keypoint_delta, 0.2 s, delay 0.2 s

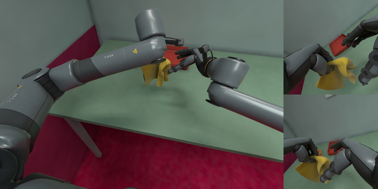R 139 322 459, -72 57 39, 44 -7 90, 96, tips 16 -10 123, 29 103 124, 6 103 125, -18 103 121. L 66 326 496, 3 99 13, -20 13 -97, 1, tips 16 -39 122, 24 -55 124, 6 -57 125, -13 -51 121. Base. Head 13 49. Camera 533, 0 75 66, 100 0 0

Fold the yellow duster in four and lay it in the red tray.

R490504501502499507501500498t500500500i500500500m500500500r500500500 L500500500501499504499500495t503486495i499510496m500505498r500500500 B500500500
